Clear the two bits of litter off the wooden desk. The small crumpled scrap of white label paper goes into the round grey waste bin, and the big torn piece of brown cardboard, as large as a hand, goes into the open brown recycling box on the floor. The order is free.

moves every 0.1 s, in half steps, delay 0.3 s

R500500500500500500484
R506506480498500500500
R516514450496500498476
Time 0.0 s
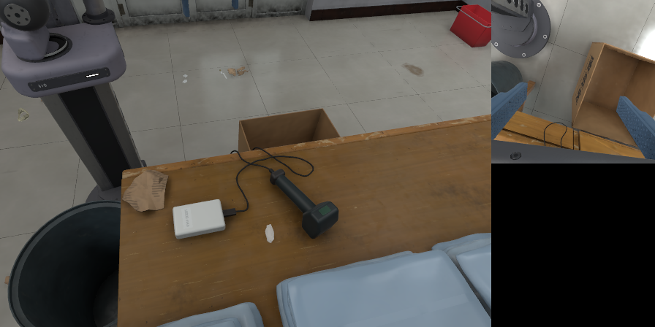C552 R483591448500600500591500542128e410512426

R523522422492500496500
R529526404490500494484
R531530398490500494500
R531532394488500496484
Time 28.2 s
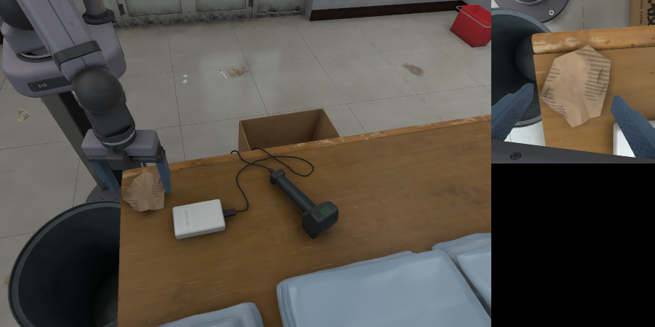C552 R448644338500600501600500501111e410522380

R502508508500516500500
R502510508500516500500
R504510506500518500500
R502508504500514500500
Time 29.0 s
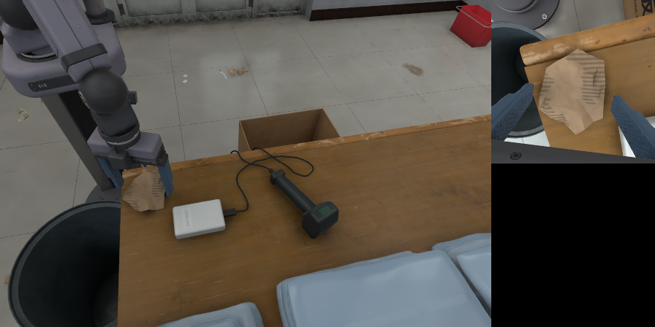C552 R449647340500600500599500484111e412523380

R500510500
R500510500
hold
hold
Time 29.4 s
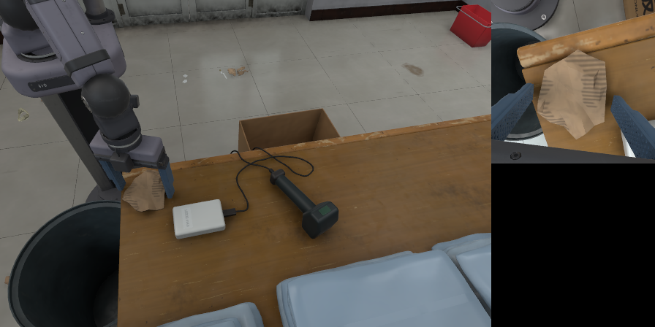C552 R449650340500600500599500484111e413524379

hold
R500500500500500500497
hold
R500500500500500500497
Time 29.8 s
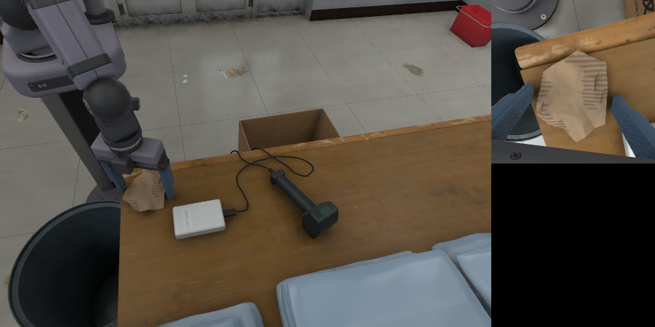C552 R449651340500600500599500484111e413525379

hold
R500500500500500500497
hold
R500500500500500500497
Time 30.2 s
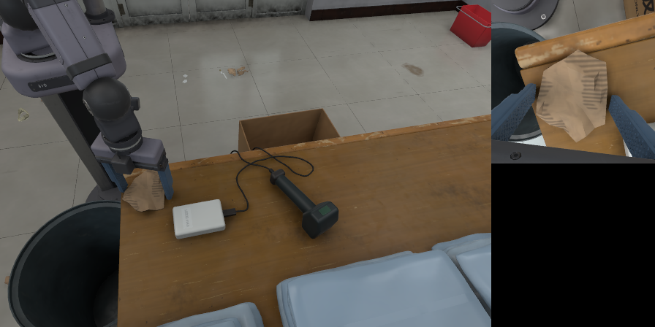C552 R449651340500600500599500484105e413525379

hold
R500500500500500500497
hold
R500500500500500500497
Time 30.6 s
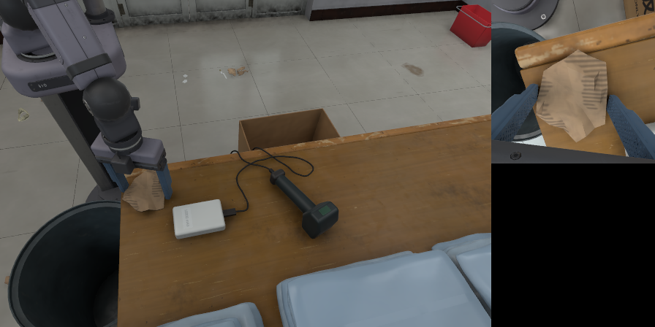C552 R449651340500600500599500484099e413525379

hold
R500496500500500500497
R500482500
R500464500500500500497
R500446500
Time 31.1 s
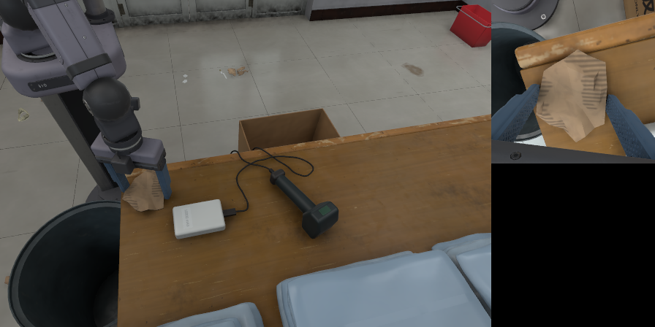C552 R449650340500600500599500484095e413525379

R500446500
R500466500
hold
hold
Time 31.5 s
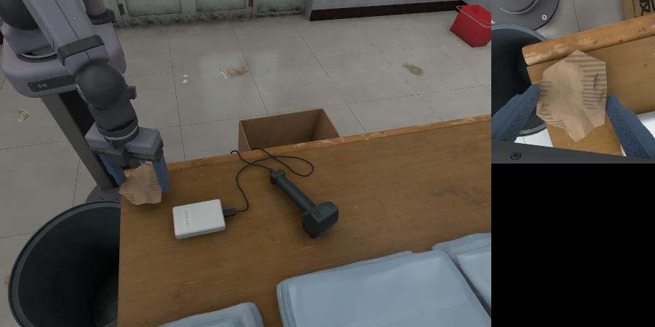C552 R449641340500600500599500484094e409520383

hold
R520498524498504498500
R542496552496510496500
R559492572496512492500
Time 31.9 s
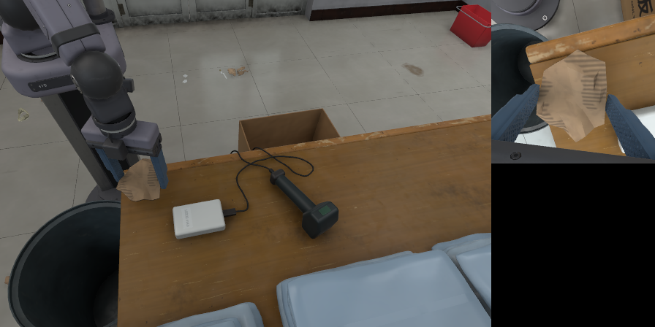C552 R449639340500600500599500484094e409520383

R567492581496514490500
R569492585496516490500
R569494587498514490500
R571496585500514488500
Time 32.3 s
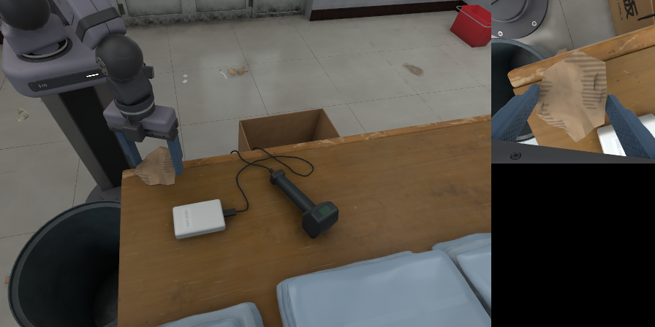C552 R460638354505600496597494476094e411517391

R571500585502516488500
R573504585504516486500
R573510585504514486500
R573516581506514488500
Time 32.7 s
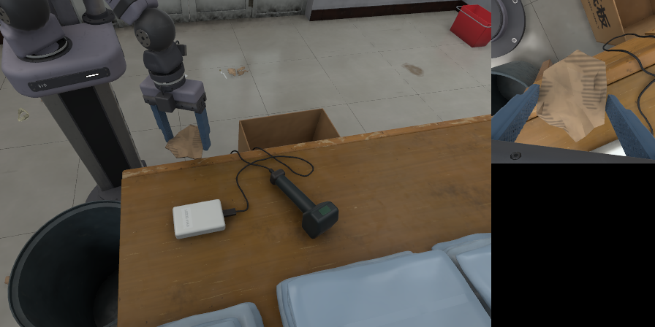C552 R477637375513599494592485463094e415516400

R577522579506514488500
R577530575508514486500
R577536571508514486500
R577542567508514488500
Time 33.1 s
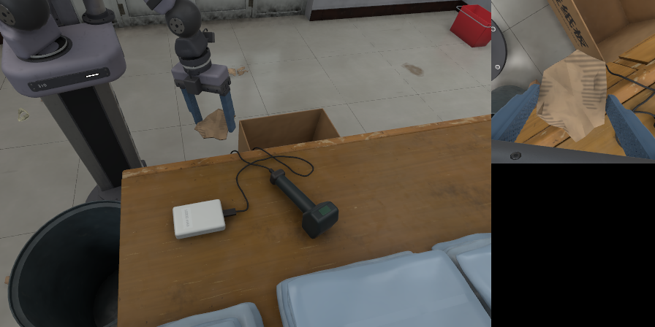C552 R492641390520598495587480454094e423520407

R579546565508512488500
R579552561508512488500
R577554559510514488500
R576554557510514488500
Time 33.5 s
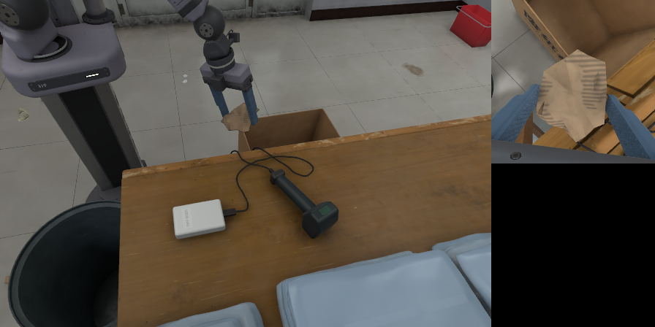C552 R508649405528596497579475444094e434529412

R576556557510514488500
R574560557510512488500
R571562559510512488500
R567564559512512488500
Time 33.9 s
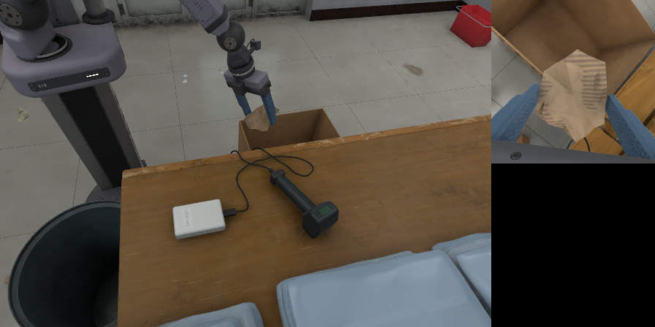C552 R525662418535593500571473434094e444543418

R563566559512514488500
R554572558512514490500
R547580560514512490500
R534586556514510490500
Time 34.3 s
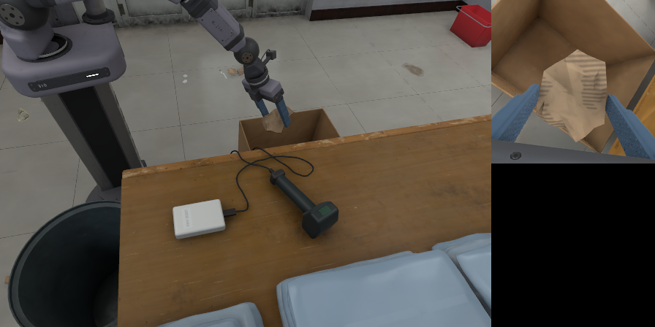C552 R541677433544590504560474425094e451562423

R522588550512510490500
R512576538508506494500
R504554524
R500528510502500498500
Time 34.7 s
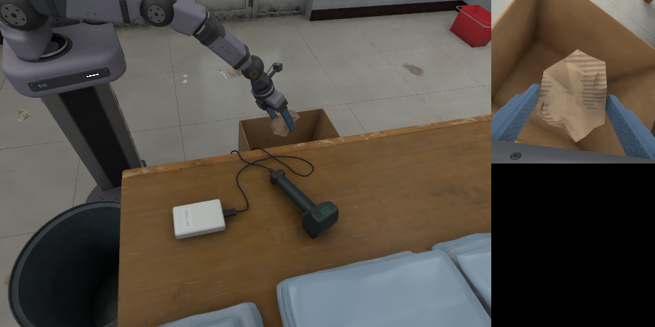C552 R547694444549587508553478418094e452587429

R500510502
hold
hold
hold
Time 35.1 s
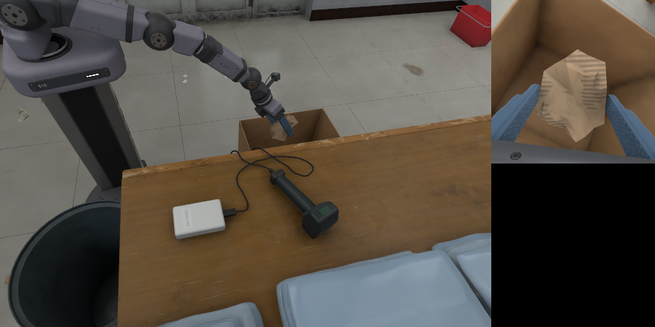C552 R548701447550586509552479418094e449598430

R500506500e500504500
R500520500e500518500
R500534500e500532500
R500544500e500544500
R500552500e496558500
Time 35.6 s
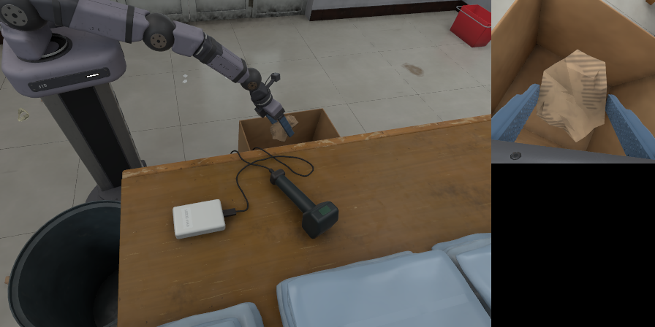C552 R548702447550586509552479418094e449600429

R500554500e494564500
R502546500e496552500
R500544500e498546500
R500538500e500538500
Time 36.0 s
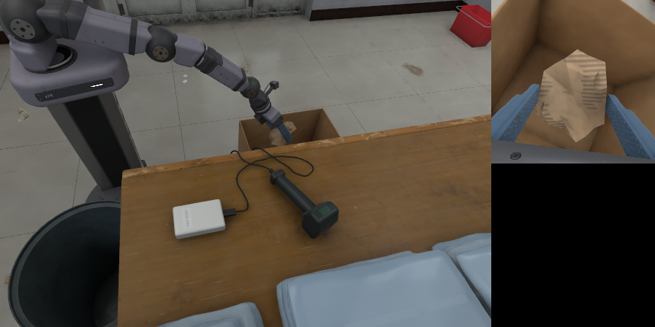C552 R548713447550586509553479418094e449612429

R500536500e502532500
R502536500e502536500
R500542500e500542500
R500542500e498544500
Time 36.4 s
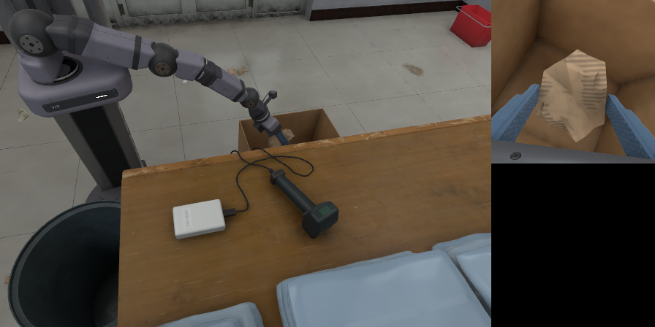C552 R548722447550586509552479418094e449621429

R500538500e500538500
R500536500e502534500
R500530500e506522502
R502518500e506508502
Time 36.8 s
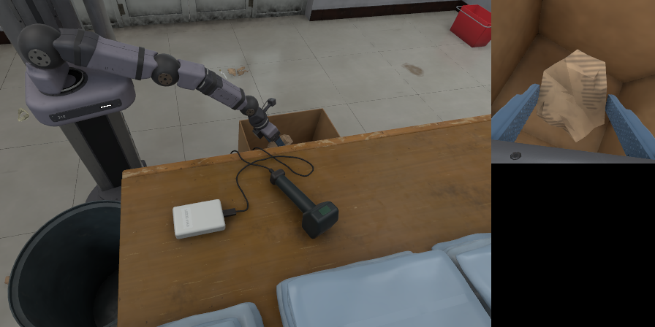C552 R548731447550586509552479418094e449630429

Re504502502
hold
hold
hold
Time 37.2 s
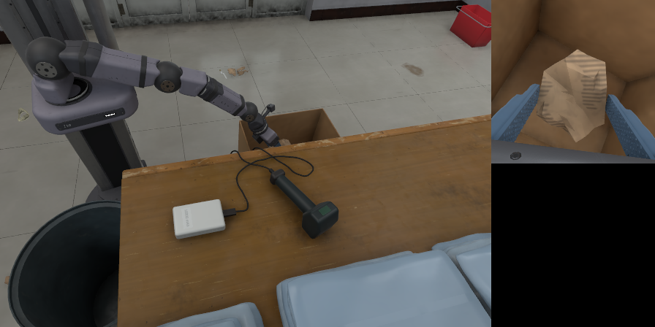C552 R548736447550586509552478418094e450633429

hold
R498502500500500500534
hold
R500500500
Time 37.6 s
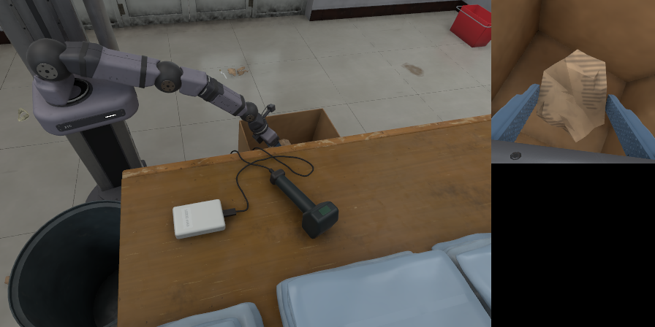C552 R548736447550586509552478418094e450633429

hold
R500490500
R500466500
R502438500
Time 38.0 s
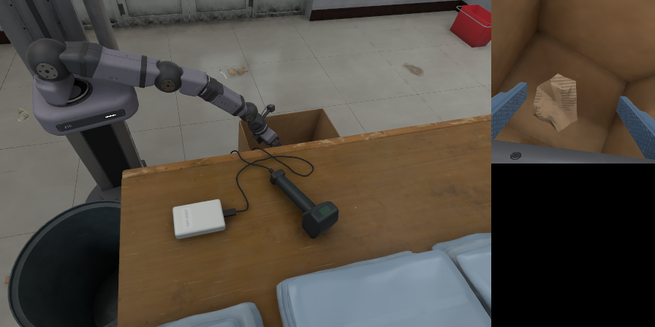C552 R548736447550586509552478418128e450633429

R500420500
R500410500
R500408500
R500414500
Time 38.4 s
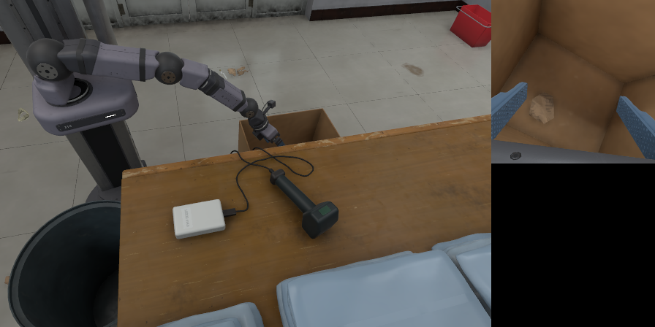C552 R548727447550586509552478418128e452618430

R498430500
R500450500
R500476500
hold
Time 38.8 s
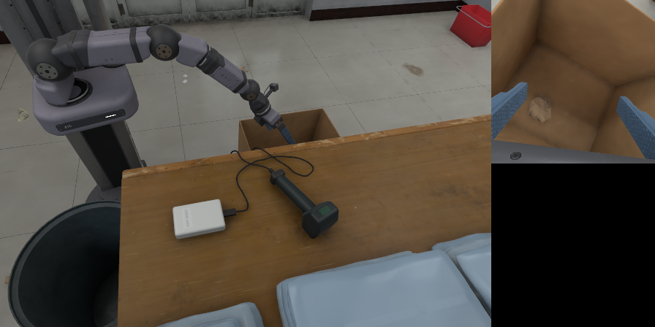C552 R548708447550586509552478418128e451601430

hold
hold
hold
hold
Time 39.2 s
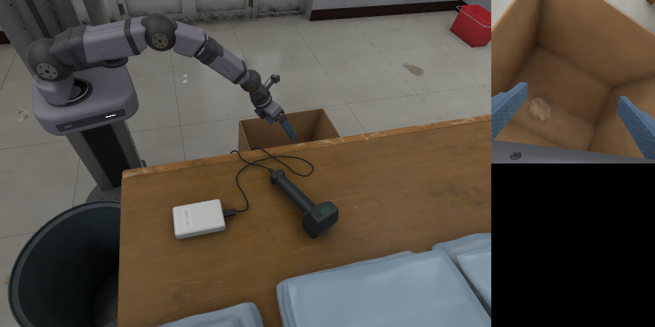C552 R548703447550586509552478418128e450598430

hold
hold
hold
hold
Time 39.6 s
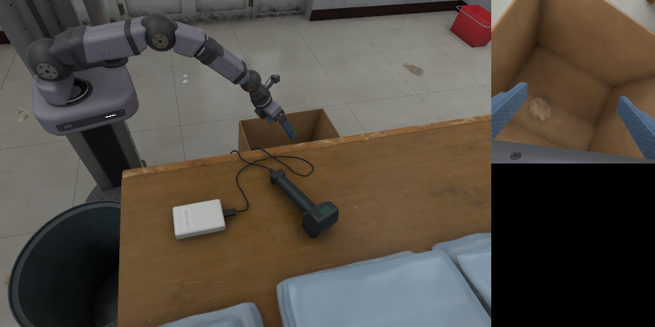C552 R548703447550586509552478418128e450599430

hold
hold
hold
hold
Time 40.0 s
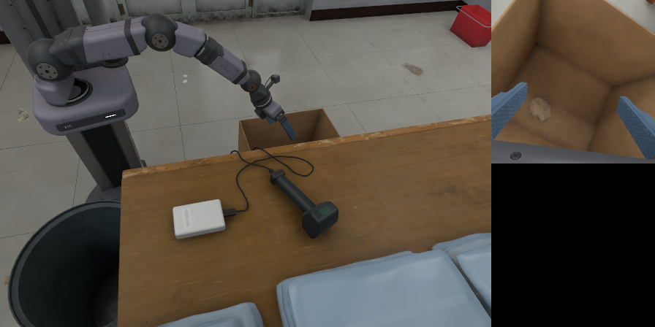C552 R548703447550586509552478418128e450599430

done
